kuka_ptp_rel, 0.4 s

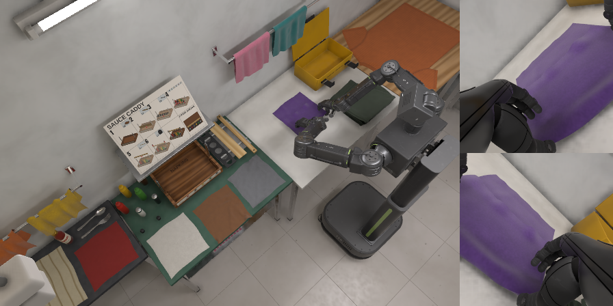R joints 81 26 -120 95 28 -56 103, 553 -83 47, 7 0 -100, 100 0 7, 39, tips 12 13 105, 18 65 106, 3 65 105, -11 66 102, -23 67 91. L joints 79 27 -116 95 27 -58 100, 552 85 47, 7 0 -100, -100 0 -7, 39, tips 13 -13 104, 18 -65 106, 3 -65 106, -10 -66 102, -23 -67 92. Torso joints 778. Base. Camera -142 1005 1821, 43 -24 -87, -64 -77 -10

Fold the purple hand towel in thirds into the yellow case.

R: PTP_REL {A1 -1.00, A2 -1.09, A3 -1.02, A4 -2.12, A5 -0.98, A6 1.27, A7 1.18}
L: PTP_REL {A1 -1.14, A2 -0.81, A3 -0.54, A4 -1.88, A5 -1.03, A6 1.06, A7 0.75}
L: GRIP(39.7)
